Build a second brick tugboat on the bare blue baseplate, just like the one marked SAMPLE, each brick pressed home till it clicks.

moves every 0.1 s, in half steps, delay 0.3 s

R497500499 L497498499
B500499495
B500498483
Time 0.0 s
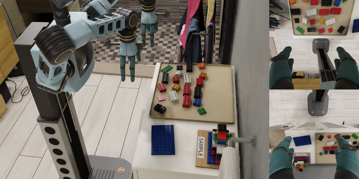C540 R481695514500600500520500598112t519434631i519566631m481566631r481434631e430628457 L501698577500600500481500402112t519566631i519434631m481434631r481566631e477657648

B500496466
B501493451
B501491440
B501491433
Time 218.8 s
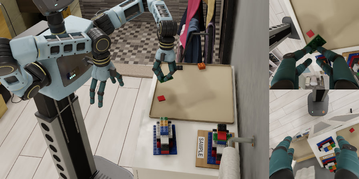C540 R459695479500600500555500583112t519434631i519566631m481566631r481434631e391628446 L514728536489597478590501457014t519515631i519485632m481487631r481513631e500676625

L478500351497528499500
L478500353497526499500t500494498i500509497
L478502353497522499500e506496350
L480504356496520500500e494500353
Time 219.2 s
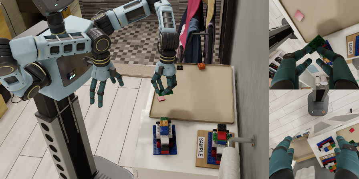C540 R459695479500600500555500583112t519434631i519566631m481566631r481434631e391628446 L511728516485597481582501442013t518515632i519485631m481487631r481513631e511668602

L480508367496516500500
L483514383497514499500t500494497
L486520406497510499500
L489526429497508499500t500494497i500510496
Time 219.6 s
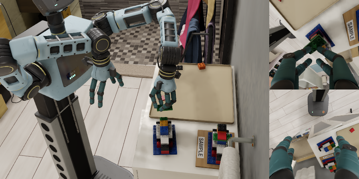C540 R459695479500600500555500583112t519434631i519566631m481566631r481434631e391628446 L508728490482597483572502431013t518515632i519485631m481487631r481513631e513667578

L493526457
L498524479t501493498
L499516494i500511496
hold
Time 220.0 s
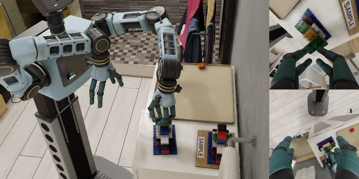C540 R458695479500600500555500583112t519434631i519566631m481566631r481434631e391628446 L506731475480597484568502427014t518515631i519485632m481487631r481513631e510669561

hold
Li500512495
hold
Lt499492497
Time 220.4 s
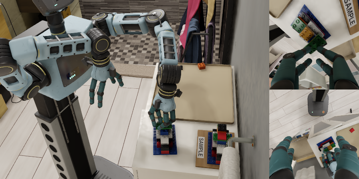C540 R459695479500600500555500583112t519434631i519566631m481566631r481434631e391628446 L506734473481597484568501426013t519515631i519485632m481487631r481513631e509671558

Li500512495
hold
Li500513495
hold
hold
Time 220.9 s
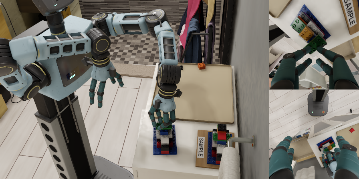C540 R458695479500600500555500583112t519434631i519566631m481566631r481434631e391628446 L506734473481597483568501426013t518515631i519485631m481487631r481513631e509671558

hold
L500500504t500491497i500514494
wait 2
Lt501491497
Li500515494
hold
